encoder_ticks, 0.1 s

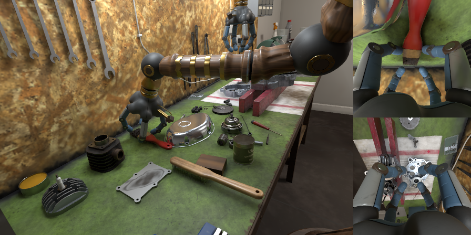R joints -43 63 90 111 -63 -100 -19, 613 -354 267, 2 2 -100, 68 -73 0, 49, tips 0 -34 179, 35 0 179, 0 35 179, -35 0 179. L joints -50 27 67 81 -17 -67 -63, 782 195 34, 44 -1 -90, -62 72 -31, 71, tips 0 48 177, 45 -1 177, 0 -43 176, -43 0 176. Torso joints 575. Camera 217 641 387, 59 -70 -41, -79 -61 -10
1559,2768,3073,3314,1331,915,1832,49,0,-34,179,35,0,179,0,35,179,-35,0,179,1482,2358,2814,2971,1856,1287,1327,71,0,48,177,45,-1,177,0,-43,176,-43,0,176,575

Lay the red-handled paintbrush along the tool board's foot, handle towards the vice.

1559,2768,3073,3314,1331,915,1832,49,0,-34,179,35,0,179,0,35,179,-35,0,179,1479,2354,2815,2974,1859,1287,1329,51,0,37,174,31,1,173,0,-31,172,-31,0,172,576
